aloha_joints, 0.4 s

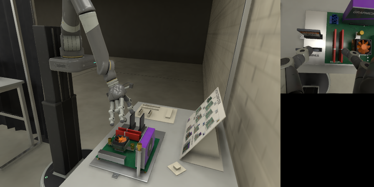R joints 46 43 21 130 5 -18 60, 534 -175 140, 48 -2 -88, 1 -100 3, 79, tips 0 -52 175, 30 124 157, 0 50 178, -30 125 157. Torso joints 958. Base. Camera 857 -947 566, -29 89 -34, 94 33 3
[0.805, 0.748, 0.368, 2.273, 0.091, -0.322, 1.040, 0.52, 0.000, -0.052, 0.175, 0.030, 0.124, 0.157, 0.000, 0.050, 0.178, -0.030, 0.125, 0.157, 0.958, 0.000, 0.000, 0.000]

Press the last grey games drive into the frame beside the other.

[0.776, 0.738, 0.348, 2.281, 0.123, -0.341, 1.039, 0.53, 0.000, -0.053, 0.177, 0.030, 0.125, 0.158, 0.000, 0.051, 0.178, -0.030, 0.124, 0.157, 0.957, 0.000, 0.000, 0.000]
